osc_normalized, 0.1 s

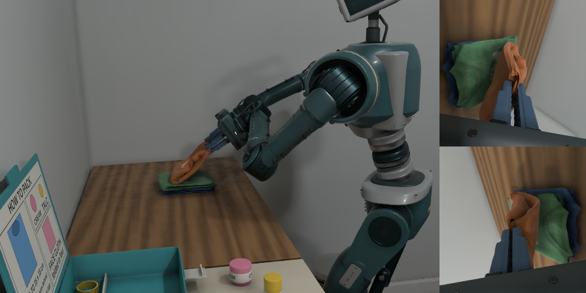R 619 -55 150, 62 54 -58, -45 -36 -82, 3. L 549 48 152, 73 37 -58, 49 33 81, 6. Base. Camera -339 1463 579, 50 -83 -24, -86 -51 -3

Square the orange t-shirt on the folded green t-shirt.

[0.044, 0.034, 0.054, -0.023, 0.033, 0.000, 0.94, 0.043, 0.033, 0.056, -0.020, 0.032, 0.005, 0.93, 0.000, 0.000, 0.000]
